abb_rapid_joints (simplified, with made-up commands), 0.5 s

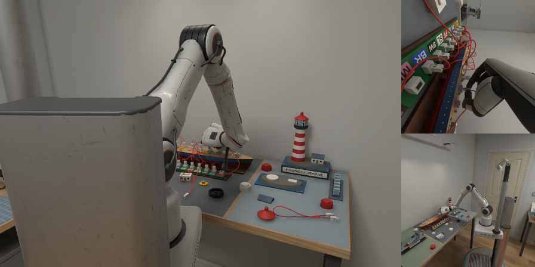R joints 24 40 109 -43 -63 -17, 770 -130 84, 83 -22 -52, 36 91 18, 0, tips 22 53 154, 26 79 157, 9 64 88, -14 62 79, -32 60 72. Torso joints 554. Base. Camera -491 -192 534, 95 11 -29, 11 -99 -2
MoveAbsJ [23.8,40.3,109.2,-42.6,-63.0,-16.9], v10, fine, tool0;
g_MoveTo 0.0;
Set_thumb [22.4,52.8,154.3];
Set_index [25.7,79.5,157.5];
Set_middle [9.3,64.0,88.0];
Set_ring [-14.3,61.9,79.0];
Set_little [-31.7,59.6,71.8];
Set_torso [554.3];
Set_base [0.0,0.0,0.0];

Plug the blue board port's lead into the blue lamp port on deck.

MoveAbsJ [23.8,40.7,109.0,-42.3,-63.1,-17.1], v10, fine, tool0;
Set_thumb [25.6,65.8,148.7];
Set_index [27.9,66.2,150.4];
Set_middle [9.3,64.0,88.6];
Set_ring [-14.5,62.0,78.8];
Set_little [-31.5,60.4,71.1];
